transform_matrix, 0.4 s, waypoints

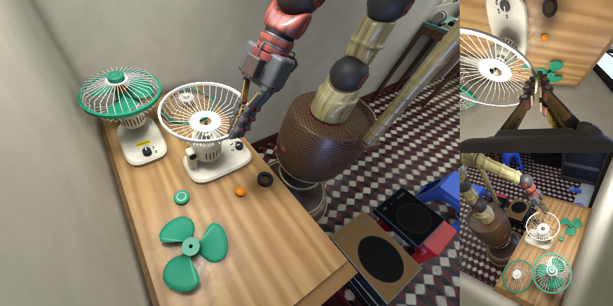R 555 223 275, 38 14 -92, -37 93 -1, 4. Camera 691 545 614, -23 -59 -78, -95 30 5
matrix: -0.848 -0.374 0.377 0.555 -0.346 0.927 0.143 0.223 -0.403 -0.009 -0.915 0.275; gripper: 0.004

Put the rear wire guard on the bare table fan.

matrix: -0.847 -0.372 0.380 0.554 -0.346 0.928 0.137 0.221 -0.403 -0.015 -0.915 0.229; gripper: 0.000
